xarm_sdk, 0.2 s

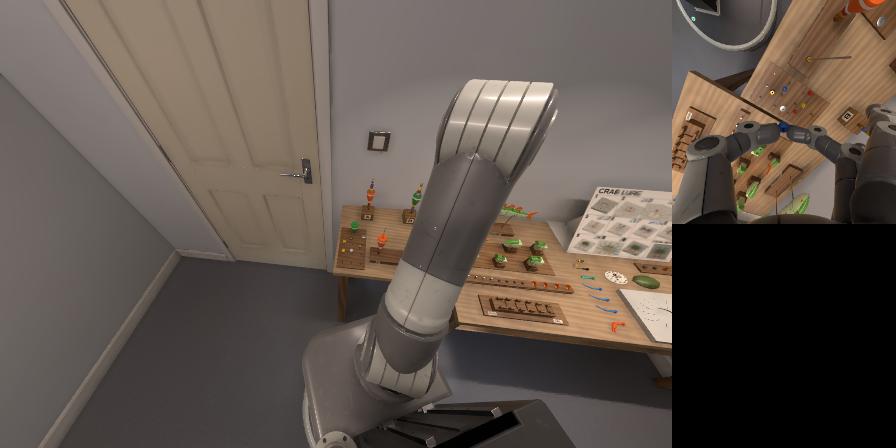R 371 -385 210, 6 0 -100, 99 13 6, 7, tips 0 -17 157, 30 110 168, 0 13 160, -30 111 168. Camera 13 134 871, 61 -18 -77, -29 -96 0
arm.set_servo_cartesian([370.9, -385.1, 210.0, 176.7, 0.2, 97.5])
arm.set_gripper_position(39)
arm.move_thumb(0.0, -17.0, 157.4)
arm.move_index(30.3, 110.4, 167.9)
arm.move_middle(0.0, 13.3, 159.5)
arm.move_ring(-30.3, 110.9, 168.2)

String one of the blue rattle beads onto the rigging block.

arm.set_servo_cartesian([381.2, -368.4, 230.9, 177.1, 0.0, 92.5])
arm.set_gripper_position(21)
arm.move_thumb(0.0, -15.4, 156.5)
arm.move_index(30.3, 110.3, 168.0)
arm.move_middle(0.0, 11.9, 158.6)
arm.move_ring(-30.3, 116.3, 163.2)
